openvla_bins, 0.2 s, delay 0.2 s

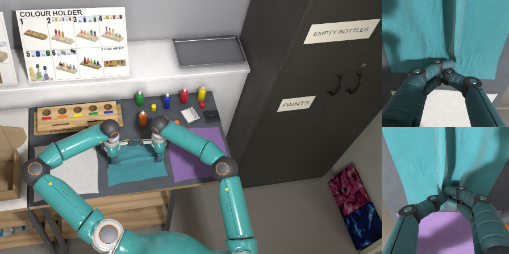R -142 122 1704, -12 55 83, -21 -83 52, 0, tips 0 -4 141, 12 6 144, -12 8 144. L -324 138 1680, -11 56 82, 20 82 -54, 0, tips 0 -9 139, 12 7 142, -12 6 142. Base. Camera 1526, 11 -55 -83

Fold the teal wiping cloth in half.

128 128 128 128 128 128 0 128 128 128 128 128 128 128 128 128 128 128 128 128 128 128 0 128 128 128 128 128 128 128 128 128 128 128 128
